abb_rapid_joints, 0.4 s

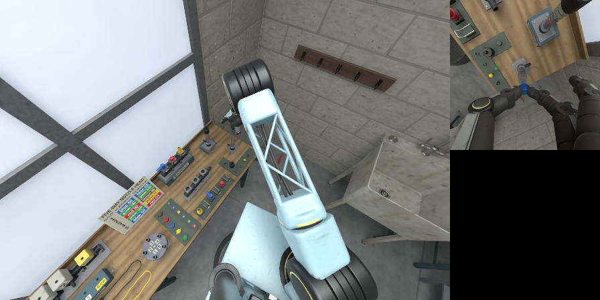R joints -50 64 -18 82 31 35 -31, 668 501 246, 4 7 -100, 66 75 7, 8, tips 0 -17 175, 30 94 176, 0 14 177, -30 94 176. Torso joints 856. Base. Head 27 59. Camera 1 235 1172, 46 23 -86, 45 -89 0
MoveAbsJ [-50.2,63.9,-17.7,81.7,30.8,35.2,-31.5], vmax, fine, tool0;
g_MoveTo 7.7;
Set_thumb [0.0,-17.3,174.7];
Set_index [30.3,93.9,176.0];
Set_middle [0.0,13.7,177.4];
Set_ring [-30.3,93.9,176.0];
Set_torso [856.4];
Set_base [0.0,0.0,0.0];
Set_head [26.6,59.1];

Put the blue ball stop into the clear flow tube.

MoveAbsJ [-49.2,65.5,-16.1,83.0,33.8,30.0,-34.7], vmax, fine, tool0;
g_MoveTo 0.0;
Set_thumb [0.0,-9.8,171.7];
Set_index [30.3,94.0,175.9];
Set_middle [0.0,1.0,172.1];
Set_ring [-30.3,94.0,175.9];
Set_head [26.4,59.1];
